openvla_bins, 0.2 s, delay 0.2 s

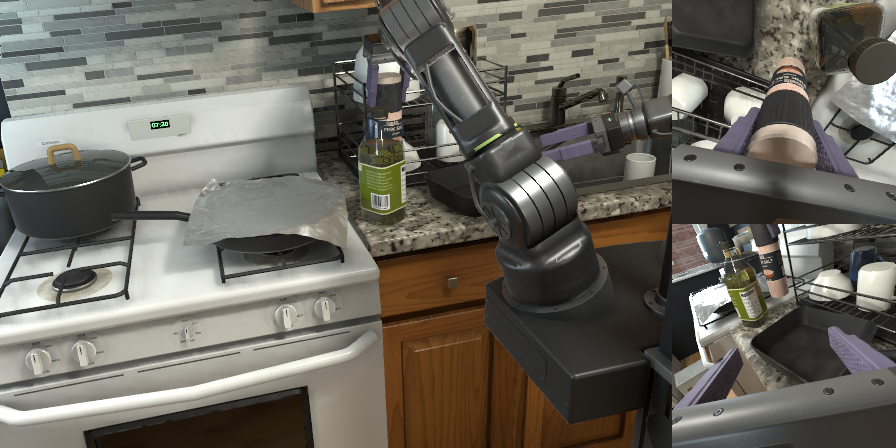R 448 -161 1380, -90 23 37, 26 -40 88, 110. L 111 -276 1429, -4 77 64, -93 21 -31, 61. Camera 581, -7 -91 -41

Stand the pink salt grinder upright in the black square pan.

128 128 128 128 128 128 255 149 129 121 128 128 128 119
